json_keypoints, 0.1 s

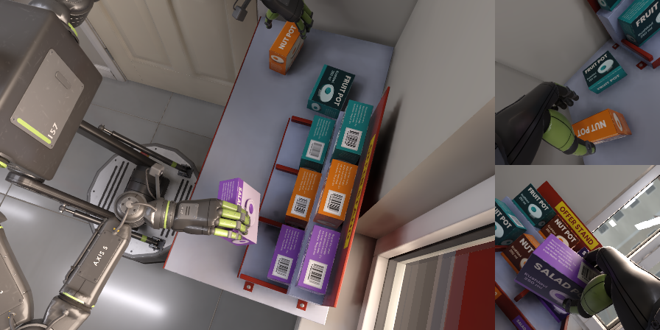R 510 -95 179, 66 2 -75, 71 32 63, 51, tips 16 13 125, 21 79 126, 4 79 125, -12 79 122, -27 76 109. L 474 445 167, -1 15 -99, -100 0 1, 80, tips 15 1 125, 21 -97 126, 4 -92 125, -12 -92 121, -27 -90 109. Base. Camera 634 -223 1030, -15 30 -94, 95 31 -6
{"right": {"points": [431.4, -96.8, 269.2, 485.2, -106.2, 156.6, 535.6, -83.5, 201.1], "thumb": [15.7, 12.7, 124.7], "index": [20.7, 78.6, 125.6], "middle": [3.7, 78.8, 125.0], "ring": [-12.0, 78.8, 121.7], "little": [-27.4, 76.1, 109.2]}, "left": {"points": [475.7, 427.6, 285.8, 424.0, 445.7, 167.8, 524.2, 445.2, 166.4], "thumb": [15.1, 0.7, 124.6], "index": [20.7, -96.8, 126.3], "middle": [3.8, -92.2, 125.3], "ring": [-12.5, -92.5, 121.5], "little": [-26.6, -90.5, 108.6]}, "base": [0.0, 0.0, 0.000]}

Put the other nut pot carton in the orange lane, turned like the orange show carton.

{"right": {"points": [461.4, -127.0, 265.5, 491.6, -133.3, 146.2, 540.8, -124.0, 171.3], "thumb": [15.9, 28.9, 122.6], "index": [21.2, 70.6, 125.0], "middle": [3.9, 75.2, 124.4], "ring": [-11.7, 76.4, 121.6], "little": [-27.5, 76.4, 109.2]}, "left": {"points": [468.0, 439.0, 251.9, 424.5, 486.9, 139.5, 522.4, 474.5, 139.6], "thumb": [15.1, -3.3, 124.6], "index": [20.6, -103.3, 125.3], "middle": [3.7, -90.2, 125.3], "ring": [-12.5, -90.9, 121.5], "little": [-28.0, -92.0, 108.0]}, "base": [0.0, -0.1, 0.000]}
